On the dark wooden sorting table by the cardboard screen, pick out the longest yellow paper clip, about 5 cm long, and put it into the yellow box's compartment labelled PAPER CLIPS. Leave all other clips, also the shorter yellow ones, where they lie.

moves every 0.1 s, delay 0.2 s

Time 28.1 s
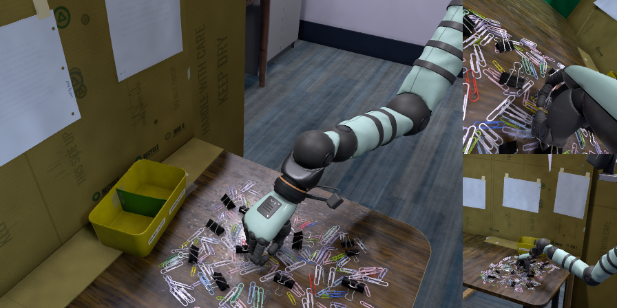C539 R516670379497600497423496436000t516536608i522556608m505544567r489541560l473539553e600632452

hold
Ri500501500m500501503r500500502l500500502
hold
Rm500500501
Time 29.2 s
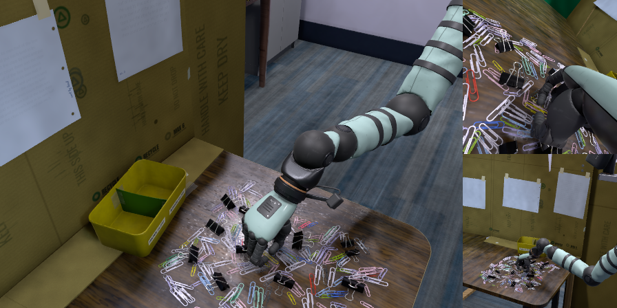C539 R516670379497600497423496436003t515534608i522559609m505544574r489540565l473538559e600632452

R499500499
hold
R500500501
R501500501
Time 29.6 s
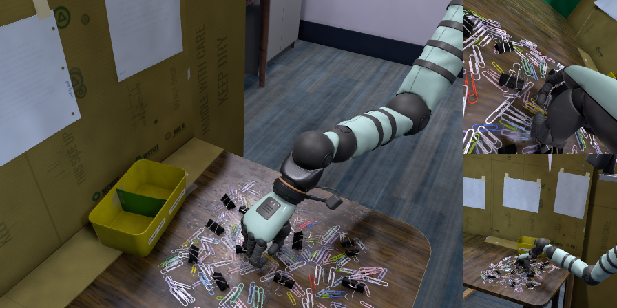C539 R515670379497600497423496436003t515534608i522559609m505544574r489540565l473538559e599632452

R502500502
hold
Rr500500501
R500500500
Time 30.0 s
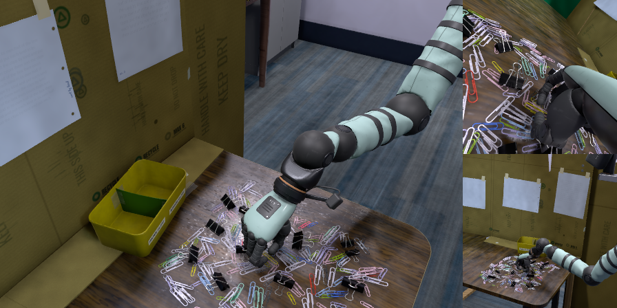C539 R515670379497600497423496436003t515534608i522559609m505544574r489540565l473538559e599632452

hold
hold
hold
hold
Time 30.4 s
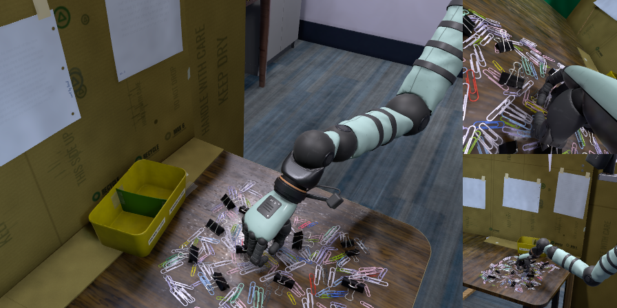C539 R516670379497600497423496436003t515534608i522559609m505544574r489540566l473538559e600633452

hold
hold
hold
hold
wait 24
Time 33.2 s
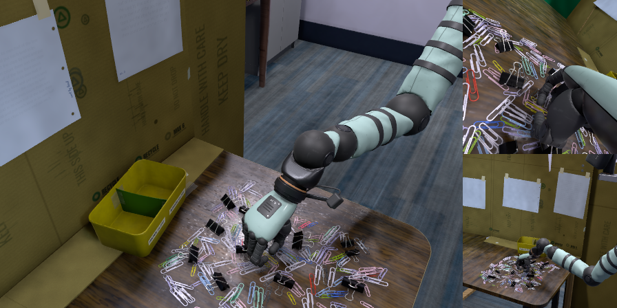C539 R516670379497600497423496436003t515534608i522559609m505544574r489540566l473538559e600633452

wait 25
R500499500501500499500
R500498500502500498500t500502500i500499500
R499499499503500497500t500501500
R499500498503500497500t501503499i500497499m500500499r500500498l500500499
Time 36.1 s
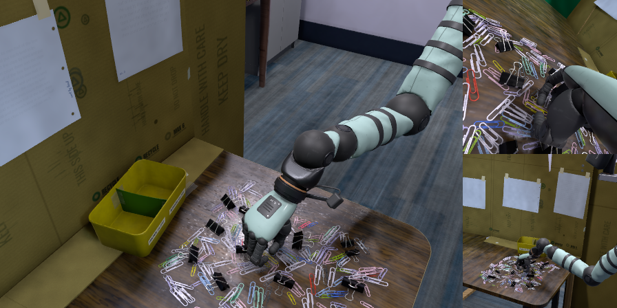C539 R516670380497600498423497436003t515534608i522559609m505544574r489540566l473538559e599632452

Rt500501500i500499500m500500501r500499500l500500501
Rt500500499m500500501
R501501501t500502499i500498499m500500499r500500499l500500499
R500502500t499500500i500499500m500500499r500501500l500500499
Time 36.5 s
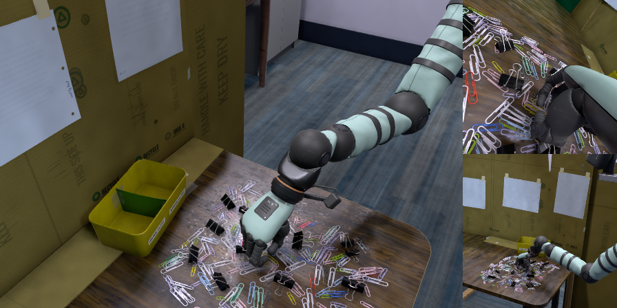C539 R515669379501600501423501436000t516536608i522557609m505544574r489540565l473538559e597630450

Rt500501500
R500501500t500502499i500498499m500500498r500500499l500500499
Rt500499501i500501501m500500501r500500501l500500501
Rt500502500i500498500m500499500r500500499l500501500
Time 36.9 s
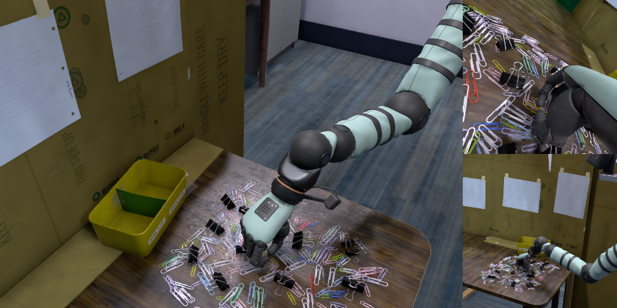C539 R516670379501600501423501436000t515537608i522556609m505544573r489540566l473538559e597630450

Rt501503499i500498499m500500497r500500497l500501498
Ri500497499m500500497r500500497
Rt500499501i500501501m500500502r500500502l500499501
hold
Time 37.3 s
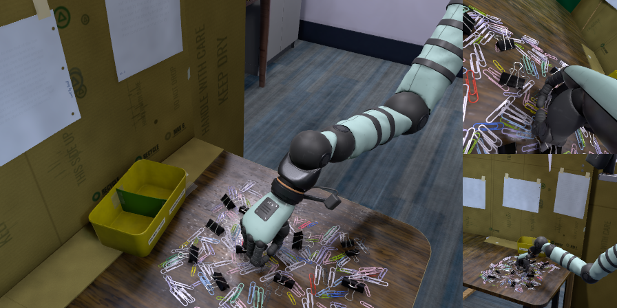C539 R516670379501600501423501436000t516538607i522554609m505543573r489540564l473538558e598630450

Ri500503502m500500503r500500503
Rl500500501
hold
Rt499499501
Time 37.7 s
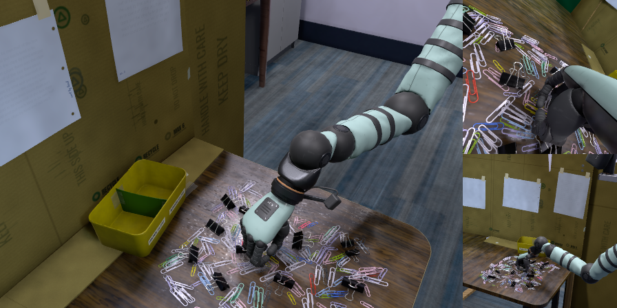C539 R516670379501600501423501436000t516538608i522555609m505543574r489540566l473537559e598630450

hold
Rt499499501
hold
Ri500501501
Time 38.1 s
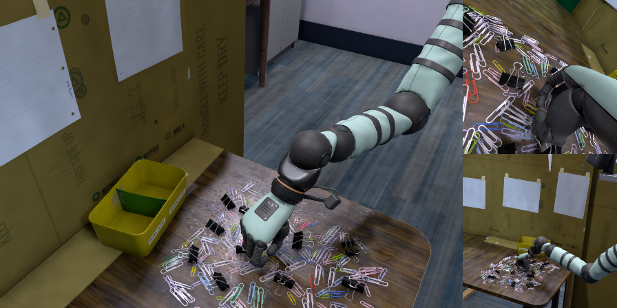C539 R516670379501600501423501436000t515538608i522555609m505543574r489540566l473537559e597630450

hold
R500501500499500500500t500498500
R501501501498499502500
R501502501497500503500
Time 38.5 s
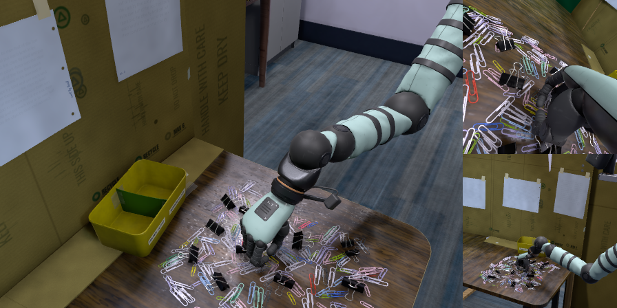C539 R516670379501600501423501436000t515538609i522556610m505543574r489540566l473537559e597630450

R501502501497500502500i500501501
Rt500500501
R500502501
hold
